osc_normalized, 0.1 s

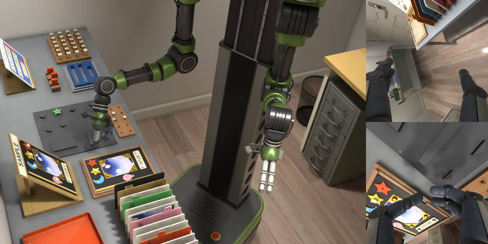R 439 -306 37, -3 11 -99, -95 -31 -1, 12, tips 0 -16 130, 12 14 131, -12 14 130. L 404 374 240, 69 32 -65, -59 -28 -76, 126, tips 0 75 145, 12 -74 147, -12 -74 147. Base. Camera 1414 688 1434, -62 -40 -68, -60 80 8

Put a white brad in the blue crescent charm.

[-0.134, -0.076, 0.001, 0.041, 0.010, -0.001, 0.80, 0.000, 0.000, 0.000, 0.000, 0.000, 0.000, 0.000, 0.000, 0.000, 0.000, 0.000, 0.000, 0.000, 0.000, 0.000, -1.00, 0.000, 0.000, 0.000, 0.000, 0.000, 0.000, 0.000, 0.000, 0.000, 0.000, 0.000, 0.000]
